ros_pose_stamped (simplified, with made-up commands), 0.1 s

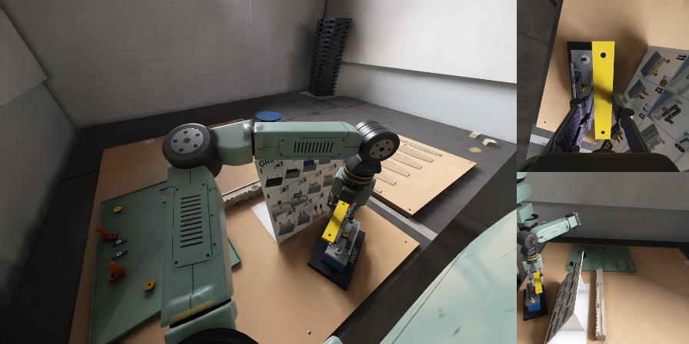R 387 -411 158, 0 1 -100, 92 39 0, 29. Base. Camera 230 -45 577, 67 -41 -62, -52 -86 0
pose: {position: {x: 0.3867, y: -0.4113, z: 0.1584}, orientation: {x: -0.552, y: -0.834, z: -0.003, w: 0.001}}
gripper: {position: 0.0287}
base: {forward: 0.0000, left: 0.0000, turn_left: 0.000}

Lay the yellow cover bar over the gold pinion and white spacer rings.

pose: {position: {x: 0.3800, y: -0.4224, z: 0.1494}, orientation: {x: -0.563, y: -0.826, z: 0.001, w: 0.001}}
gripper: {position: 0.0179}
